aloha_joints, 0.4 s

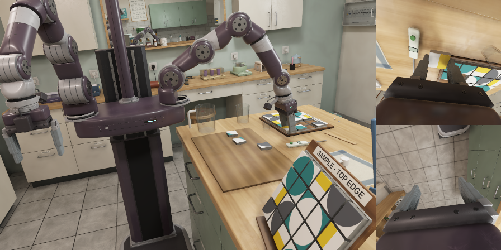R joints 9 15 11 105 0 50 -9, 424 -243 232, 0 0 -100, 0 100 0, 94. L joints 74 55 -9 103 -9 20 24, 178 653 60, 0 20 -98, -100 -1 0, 45. Torso joints 778. Base. Camera 1134 22 515, -92 18 -35, 23 97 -9
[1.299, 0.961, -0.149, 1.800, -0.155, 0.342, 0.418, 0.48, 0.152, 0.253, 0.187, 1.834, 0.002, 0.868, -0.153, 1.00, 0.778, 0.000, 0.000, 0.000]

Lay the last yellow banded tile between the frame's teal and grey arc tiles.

[1.434, 1.308, -0.255, 1.173, -0.049, 0.710, 0.185, 0.42, 0.153, 0.254, 0.188, 1.834, 0.001, 0.868, -0.153, 1.00, 0.778, 0.000, 0.000, 0.000]
